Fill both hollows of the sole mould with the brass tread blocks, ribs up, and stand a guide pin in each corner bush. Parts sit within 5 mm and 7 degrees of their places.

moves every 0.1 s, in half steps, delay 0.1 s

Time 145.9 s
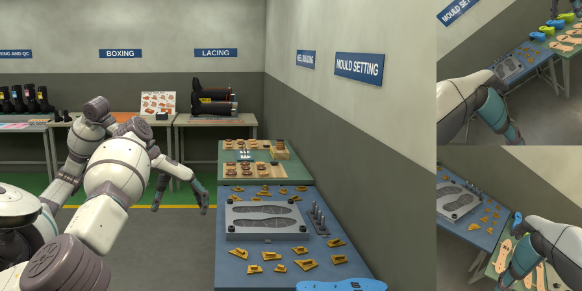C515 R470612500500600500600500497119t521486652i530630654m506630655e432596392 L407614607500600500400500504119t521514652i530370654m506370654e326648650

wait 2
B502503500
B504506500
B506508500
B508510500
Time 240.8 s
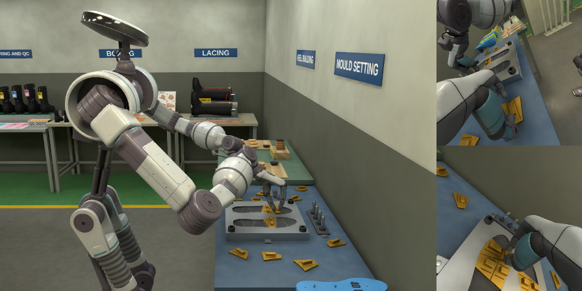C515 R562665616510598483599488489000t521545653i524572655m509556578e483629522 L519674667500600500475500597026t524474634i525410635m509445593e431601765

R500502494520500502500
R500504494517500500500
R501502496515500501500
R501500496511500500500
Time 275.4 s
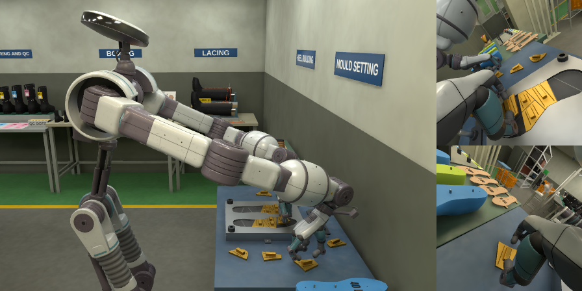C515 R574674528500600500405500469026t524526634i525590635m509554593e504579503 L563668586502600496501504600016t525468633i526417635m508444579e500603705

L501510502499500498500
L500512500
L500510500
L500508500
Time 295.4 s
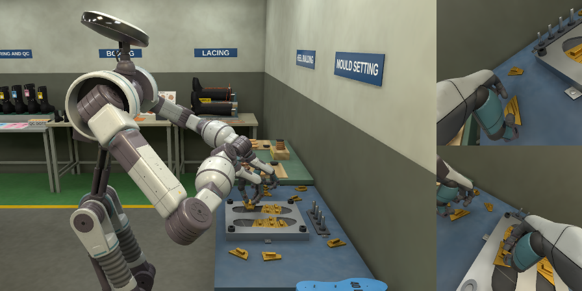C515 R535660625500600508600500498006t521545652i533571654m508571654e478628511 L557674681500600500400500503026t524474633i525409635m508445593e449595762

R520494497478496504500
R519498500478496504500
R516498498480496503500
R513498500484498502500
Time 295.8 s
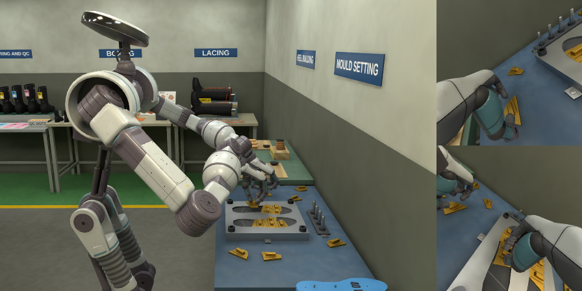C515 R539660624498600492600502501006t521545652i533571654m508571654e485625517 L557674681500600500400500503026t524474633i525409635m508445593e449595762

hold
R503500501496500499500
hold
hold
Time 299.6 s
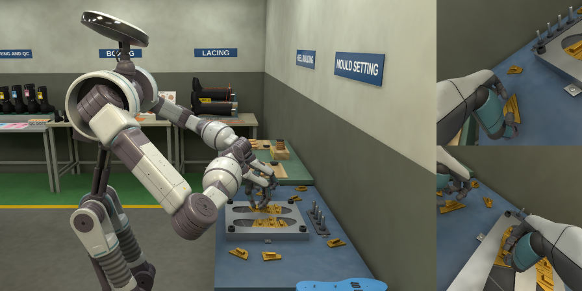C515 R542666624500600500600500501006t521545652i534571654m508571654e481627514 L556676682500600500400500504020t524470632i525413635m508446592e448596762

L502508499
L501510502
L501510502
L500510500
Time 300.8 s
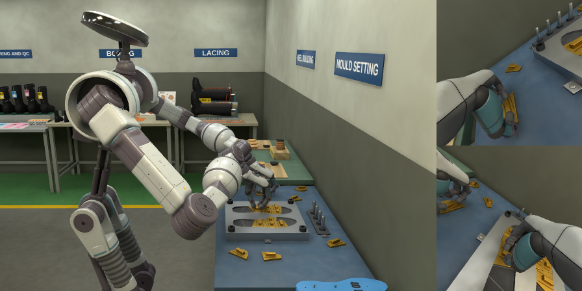C515 R542666624500600500600500501006t521545652i534571654m508571654e481627514 L556679682500600500400500504018t524469634i525415635m508446593e448597761

Lt501496498i501506498m500500498
Lt501489495i502511495m500501496
Lt502483494i503515494
Lm500500496
Lt501483494i502516494m500500496
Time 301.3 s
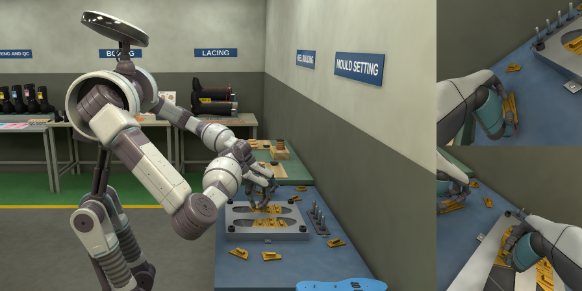C515 R542666624500600500600500501006t521545652i534571654m508571654e481627514 L556679682500600500400500504016t524468633i526417634m508446589e448597761

Li502516494m500500496
Lm500500496
Lm500500496
R500502500t501520493i498490496m500491496 L500500500
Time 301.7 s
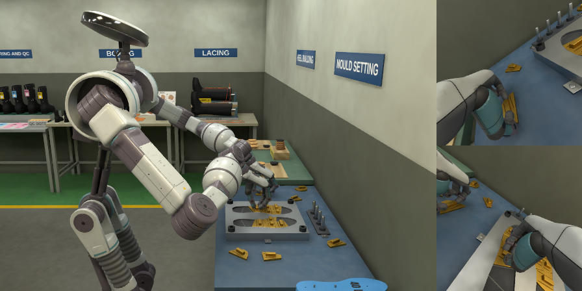C515 R542666624500600500600500501006t521545652i534571654m508571654e481627514 L556679682500600500400500504016t524468633i526417635m508446584e448597761

Rt500507498i499497499m500497499 L501492497m500500496
R500500500t500499500i500501500m499500500 L502480495500502500500
Rm500501500 L506456481500512500500
R500500500i500501500 L510436462498526501500m500498499
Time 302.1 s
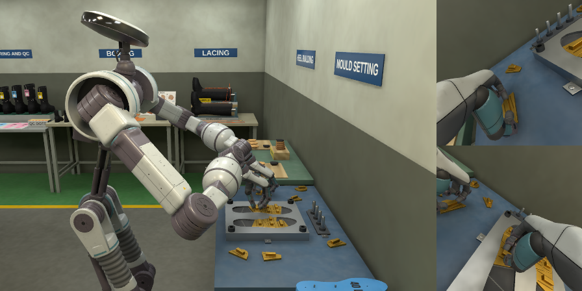C515 R542666624500600500600500501009t521543653i533572654m508572655e481627514 L556677681500600500400500505016t524467633i526417635m508446580e449596762

Rt500500499i500501500m500501500 L517432435496544501500
R500498500t500498500i500503500m500503500 L521446414495558504500
R500490500t500496500i500504500m499504499 L525468402493566505500e564486471
R502480499t500497500i500503500m500503499 L528486399493568505500e573492459
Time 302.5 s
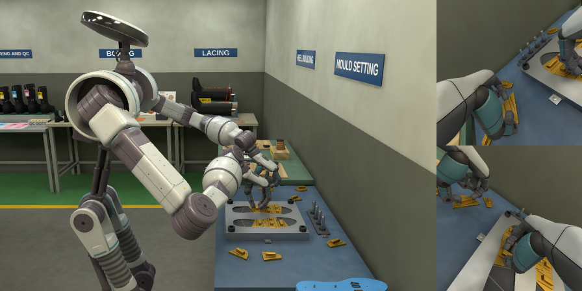C515 R542666624500600500600500501013t521542652i533575654m508575655e481627514 L560664666499600498408500539016t524467634i526417635m508444579e458592758

R501476491m500502500 L527496397493568505500e581502448
R501478478t501499500 L525500398494570506500e585512434
R501486444500502500500t501499501m501501501 L527500397494570506500e587518422
R505490411500504500500 L528496394496568506500e590518407
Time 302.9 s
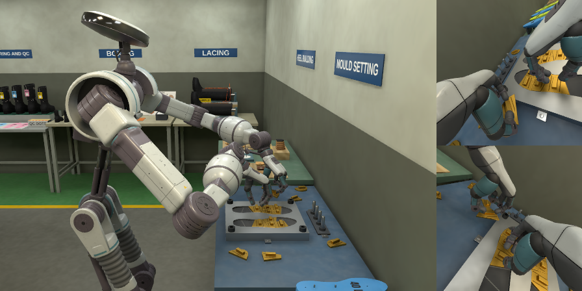C515 R542661621500600500600500501018t521539652i534577654m508577654e481625509 L565664645493600496438499578016t524467634i526417635m508444579e476594745

R502502380501504502500 L526500393496568508500e592522393
R506500366500504500500 L525498396498566507500e588518384
R504500361500506500500 L520498412498558505500e576512390
R504498363500506500500 L516500433499544504500e558504407
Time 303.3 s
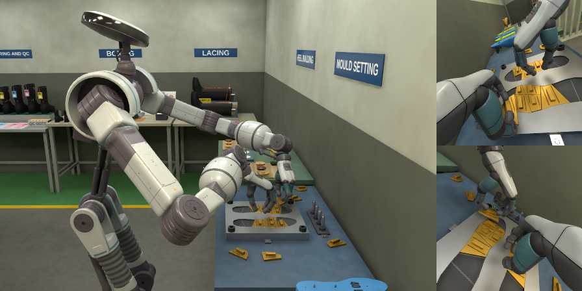C515 R543661595500600499600500498019t521538653i534577655m509578655e470618487 L570664624488599499482499598016t524467634i526417635m508444579e494597722

R504500363501506502500 L508508463501526502500
R504500363500506500500e432444403 L503516484501512502500
R504500363500506500500e432438410
R503504365500506500500e431438418 L500504500
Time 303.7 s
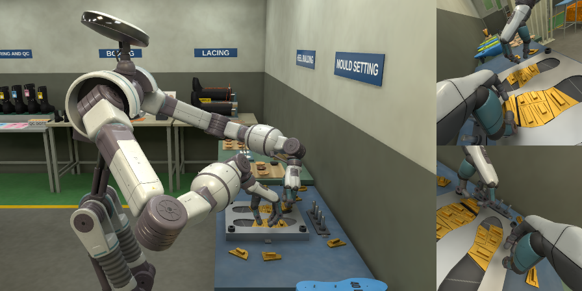C515 R545661566500600500600500493019t522538653i534577655m509578655e455607466 L572666617485599501500499600016t524467634i526417635m508444579e499598714

R505518375500506500500e435450436
R503534395500504500500e443462452
R501538432
R502526463500502500500
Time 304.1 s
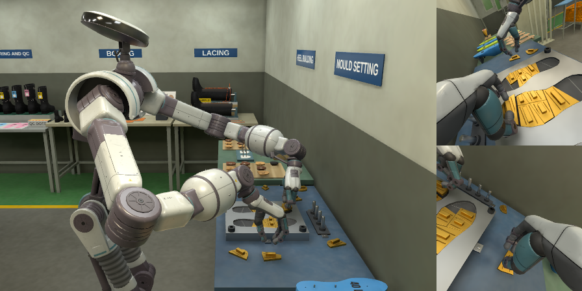C515 R545665542500600500600500490019t521538653i534577655m509578655e444598456 L572666617485599501499499600016t524467634i526417635m508444579e498598714

R500514489
R501504497
hold
hold
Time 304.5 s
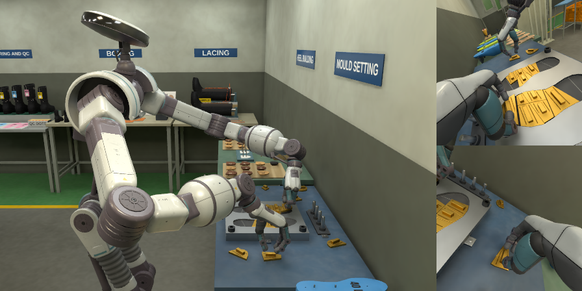C515 R546668539500600500599500490019t522538653i534577655m509578655e443598455 L572666617485599501499499600016t524467634i526417635m508444579e498598714

Ri500501500
Rt500495501i500508502m499496497
R500500500t499479503i497525504m498483482
Rt499463502i494539502m498475459
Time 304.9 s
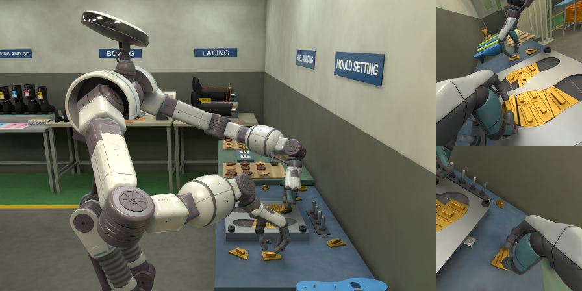C515 R546668539500600500599500490028t521531655i533588657m508571649e443598455 L572666617485599501499499600016t524467634i526417635m508444579e498598714

Rt501460498i491538497m500485451
Rt501468495i492527494m501496462
Ri494513496m501500480
Rm501500491
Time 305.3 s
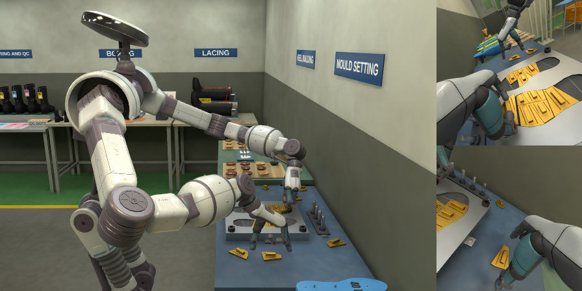C515 R546668539500600500599500489082t522489652i523627654m508555597e443598455 L572666617485599501499499600016t524467634i526417635m508444579e498598714

hold
Rm500500499
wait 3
Lt503483493
hold
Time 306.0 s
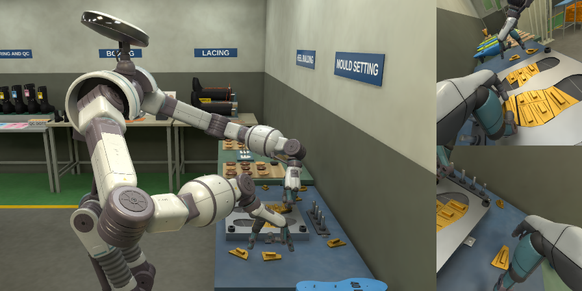C515 R546668539500600500599500489085t522486652i522629653m508554593e443598455 L572666617485599501499499600016t524467634i526418635m508444579e498598714

hold
Rt500505502i500493502
Rt500510502i500490502 L500500500493504505500
R500502500t500512501i500488501 L502504499486506509500
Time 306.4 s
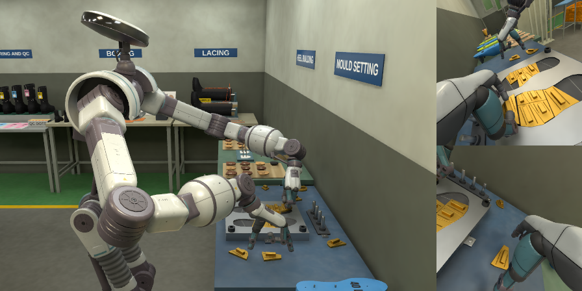C515 R546668539500600500599500489078t522491653i522623655m508554593e443598455 L572666617484599499500501600016t525468634i526418635m508444579e498599713

R500504500t500512500i499489500 L502510499487506511500
Rt499510500i499490500 L502512499
Rt500510500i500490500 L500510500
Rt500510500i500490496 L500508500
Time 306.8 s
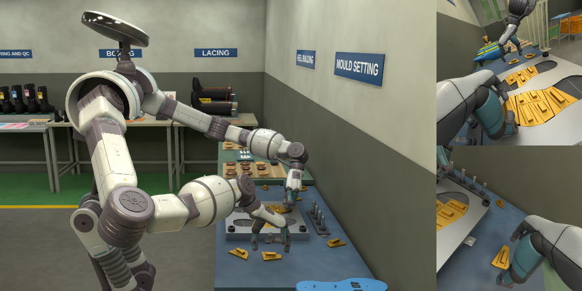C515 R546669539500600500599500489056t521505653i521609655m508554593e443599455 L572669616479598494503507600016t525468634i526418635m508444579e498602710

Rt501510495i501490490 L500508500
Rt501510488i502490485 L500508500
Rt502510484i503491485 L502506499
Ri501496492 L504506499
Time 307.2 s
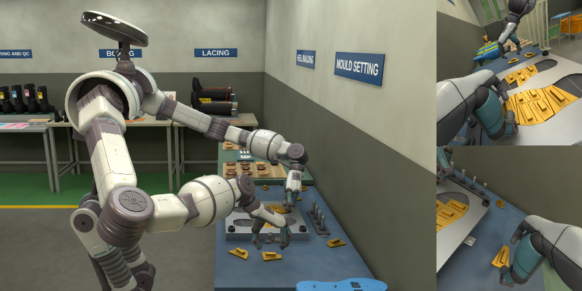C515 R546668539500600500599500490034t523519642i524594639m508554593e443598455 L572670616480598494503507600016t525468634i526418635m508444579e498602710

Rt501505491i501497496 L506504498
Rt501505495i499503506 L508502497
Rt501509496i500498505m500500497 L505504496498500494500
Rt500499499i500499498m500500499 L501504497498500488500
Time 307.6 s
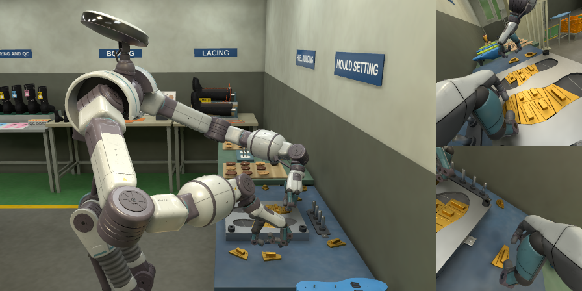C515 R546668539500600500599500490027t524527633i524594641m508554593e443599455 L573670616481598494503507600017t527468634i526418635m508444579e499602709

Rt500499500i501498494 L499504498497500486500
Ri501499495m500500502 L497504499497500486500t499483493
Rt500505499i500499502m501500500 L497506499495500487500
Rt499500500i500499500m500500501 L497508499496500489500
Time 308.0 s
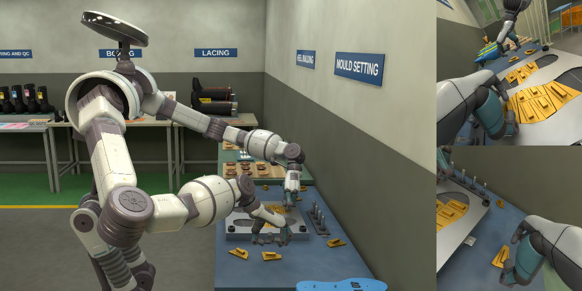C515 R546668539500600500599500490025t524527633i525591636m508554593e443598455 L573670616491599492504508600016t527468633i526418636m508444579e496603714

Rt500499500 L497510499497500492500
Ri500500498 L497512499
hold
hold
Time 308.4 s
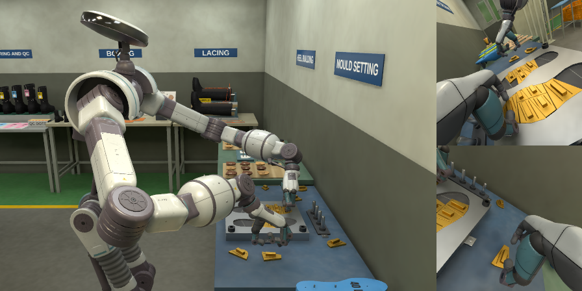C515 R546669539500600500599500489026t524526633i525590635m508554593e443598455 L573671616494599491504509600016t526468633i526418636m508444579e494604715

hold
Lt498484494i503516492
hold
hold
hold
R504500499
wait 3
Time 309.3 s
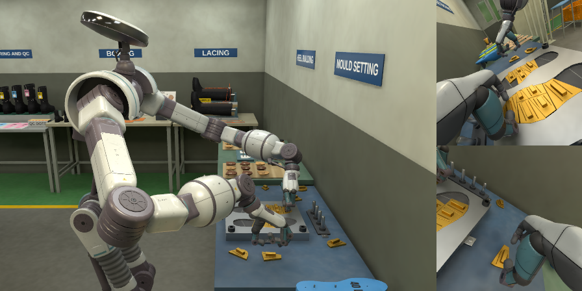C515 R546668539500600500599500489026t524526633i525590635m508554593e443599455 L573671616494599491504509600016t526468633i526417636m508444579e494604716

L502508499
L504504499
L506500498
L509500497e507494495
R502500499 L511500496e508494493
L512502498e504496494
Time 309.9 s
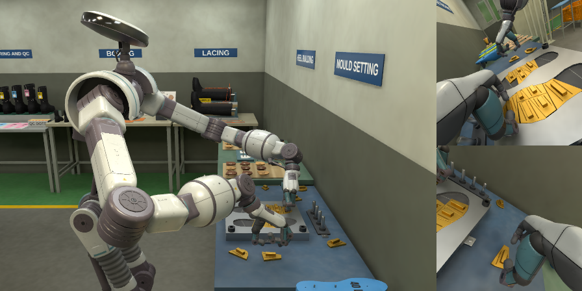C515 R546668539500600500599500490026t524526633i525590635m508554593e443599455 L573670616494599491504509600016t526468634i526418636m508444579e495603715

L509504501
L504504501
L503506497
L502508493
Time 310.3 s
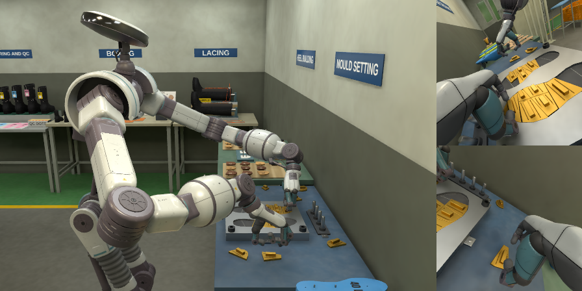C515 R546668539500600500599500489026t524526633i525590635m508554593e443599455 L574670616494599491504509600016t526468634i526418635m508444579e495603715

L501510491
L500512494
L501514497
L499516498
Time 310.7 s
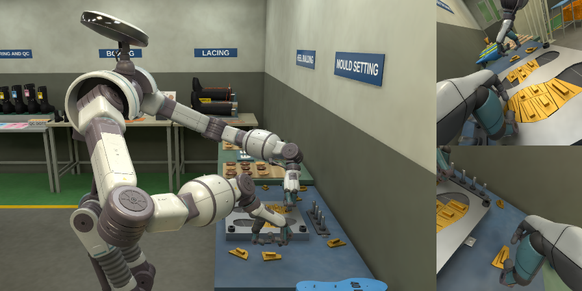C515 R546668539500600500599500490026t524526633i525590635m508554593e443599455 L574670616494599491504509600016t526468633i526418635m508444579e495603715

L497516499
L493516498
L493516498t498484494i503516491
L493516498
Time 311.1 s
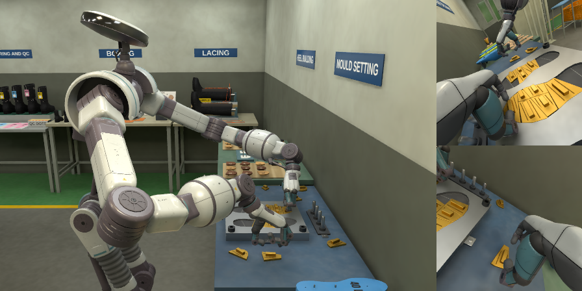C515 R546669539500600500599500489026t524526633i525590635m508554593e443599455 L573670616494599491504509600016t525467633i526418635m508444579e495603715

hold
hold
R502518499 L496510499t500487496i503515494
R501534497500502500500 L496508499t500495499i501506498
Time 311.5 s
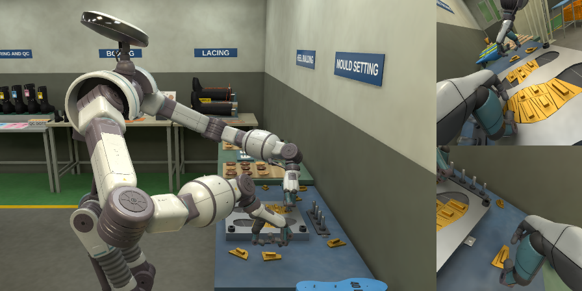C515 R546670539500600500599500489026t524526633i525590635m508554593e443599456 L573671616494599491504509600016t524467633i526418635m508444579e495604715

R500528500 Lt501500500i500499500
Lt500501500
R500500500 Lt500502500i500499500
L498502501t500502500i500499500
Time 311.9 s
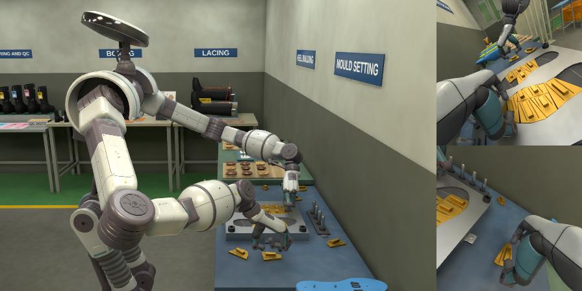C515 R546673539500600500599500489026t524526633i525590635m508554593e443601456 L573671616494599491504509599018t524468633i526416635m508444579e495604716

L501492502t500503500i499497500
L502482506500496500500t500507501i499493500m500501503
L509480525500484500500t500505500i499494500m500501507
L519482546502472499500t500502500m500500507
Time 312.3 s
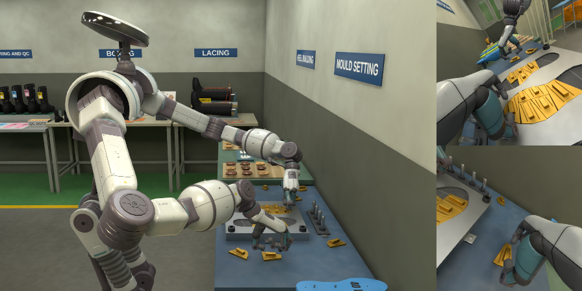C515 R546673539500600500599500489026t524526633i525590635m508554593e442601456 L574668618494599491499509600026t524474633i525410635m508445582e494603718

L530490579502454499500m500500508e466480565
L541498602504438499500m500500507e456476579
L547502619504428499500m500501505e450474581
R498504501500500500500 L549504621504426499500m500500503
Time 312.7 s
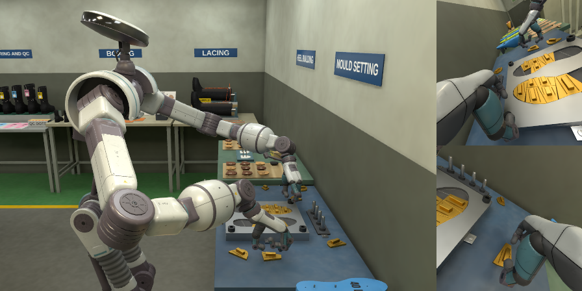C515 R546673539500600500599500489026t524526633i525590635m508554593e442601456 L582667638498600493459506591026t524474633i525409635m508445591e485598733

L552498622504424499500
L549502621504424499500m500500501
L549502621506426500500
R500500500 L552502622506426500500
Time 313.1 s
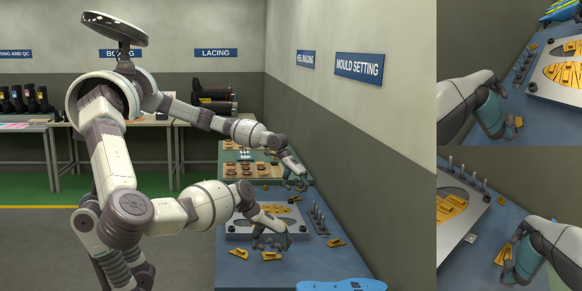C515 R546673539500600500599500489026t524526633i525590635m508554593e442601456 L592667663500600495418503557026t524474633i525409635m508445593e478594743

L554502621504424501500e486494515
L551510620505424502500
L547524609505432502500
L539542592505442502500
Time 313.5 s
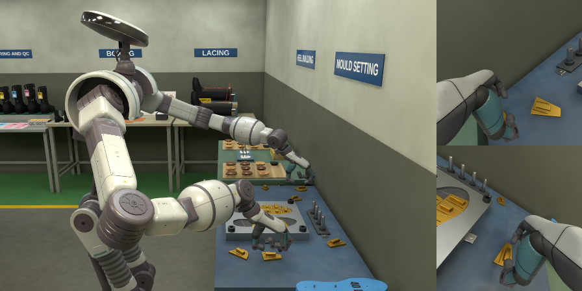C515 R546673539500600500599500489026t524526633i525590635m508554593e442601456 L603669688500600498400500507026t524474633i525409635m508446593e476594744

L526542563504460501500
L514530533504478499500
L505518513504492499500
L501508502
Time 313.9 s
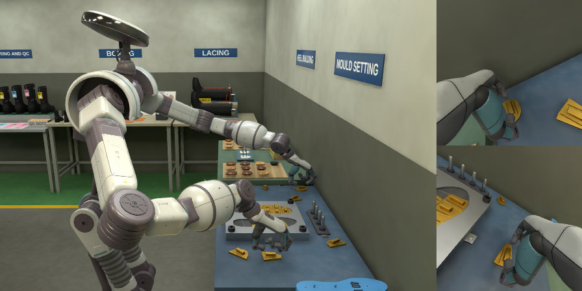C515 R546673539500600500599500489026t524526633i525590635m508554593e442601456 L607675697499600499401499488026t524474633i525409635m508446593e477598742

hold
hold
hold
hold
hold
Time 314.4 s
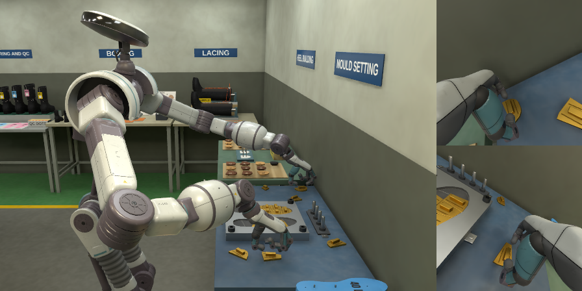C515 R546673539500600500599500489026t524526633i525590635m508554593e442601456 L607675697500600500401500488026t524474633i525409635m508446593e477598741

R498502501
hold
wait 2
R501502502t500501500i500499500
R501506502499500498500t500504499i500496499m500500498
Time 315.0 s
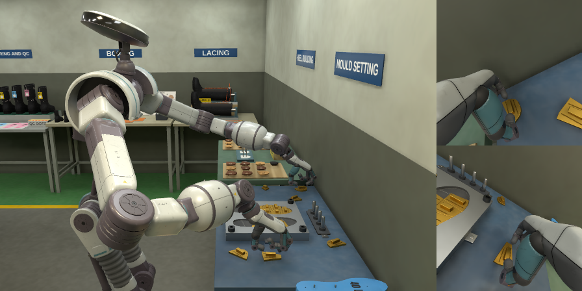C515 R546673539500600500599500489026t524526633i525590635m508554593e442601456 L607675697500600500401500488026t524474633i525409635m508446593e477598741

R499510503t500501500i500499500m500500499
R498510501t500504499i500496499m500500498
R500510500t500499501i500501501m500500501
R502512499
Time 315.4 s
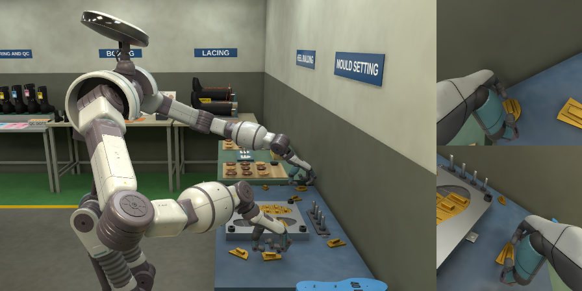C515 R546675539501600500599499489021t524529632i525587634m508554592e442602457 L607675697500600500401500488026t524474633i525409635m508446593e477598741

R500514500
R500512500
R500510500
hold
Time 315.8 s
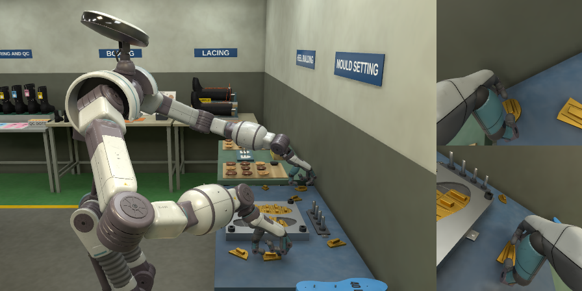C515 R546678539501600500599499489023t524528634i525588635m508554593e442603457 L607675697500600500401500488026t524474633i525409635m508446593e477598741

hold
Rt500502500i500498500
Rt500505500i500495500
hold
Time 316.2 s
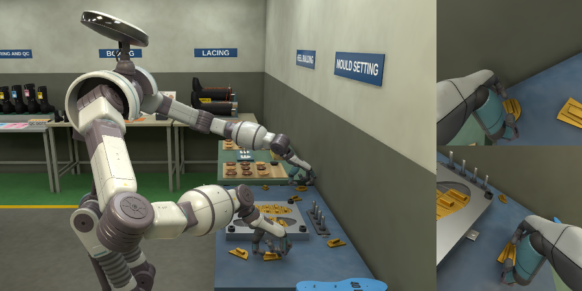C515 R546678539501600500599499489021t524529634i525586635m508554593e442603457 L607675697500600500401500488026t524474633i525409635m508446593e477598741

R498502501t500500499i501495500
Rt500498499i500500501
Rt501505498i501495498m500500498
Rt501513497i502490496m500499496
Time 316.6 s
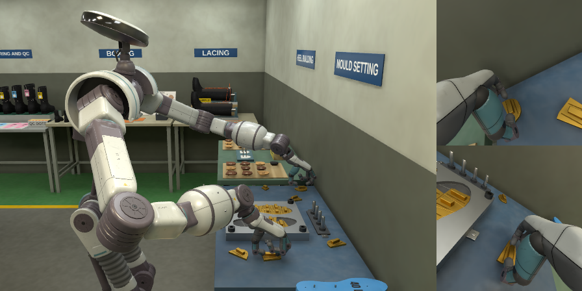C515 R546678539501600500599499489019t524530633i526583635m508554592e442603457 L607675697500600500401500488026t524474633i525409635m508446593e477598741

Rt502517495i503485494
Rm500500496
Rt501517494i502484493m500500496
Rm500500496
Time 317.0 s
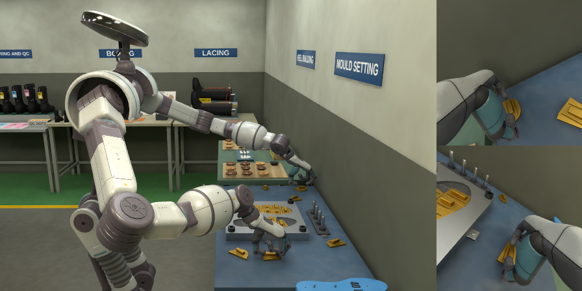C515 R546678539501600500599499489016t525532633i526583635m508554587e442603457 L607675697500600500401500488026t524474633i525409635m508446593e477598741

Ri502483493m501500496
Rm501500496
hold
R500498500m500500497
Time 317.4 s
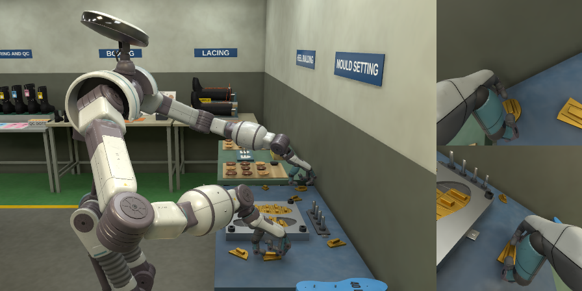C515 R546678539501600500599499489016t524532633i526583635m509554582e442603457 L607675697500600500401500488026t524474633i525409635m508446593e477598741

R501492502500498500500
R499478509500494500500m500501498
R497462520499488498500
R491450552501470496500m500502498e513478493
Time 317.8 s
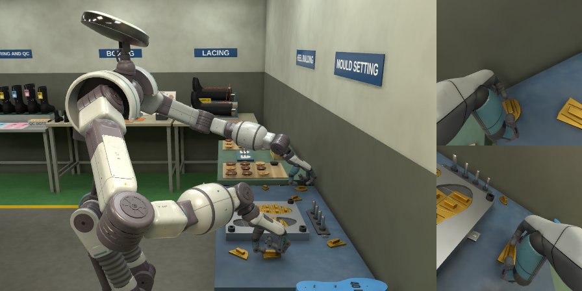C515 R545674541501600499600499493016t524532633i526583635m509555580e442602457 L607675697500600500401500488026t524474633i525409635m508446593e477598741

R484446586501452496500e522478496
R478450612502436495500e532486506
R475462628505426496500e539492514
R473476635505422496500e549496523
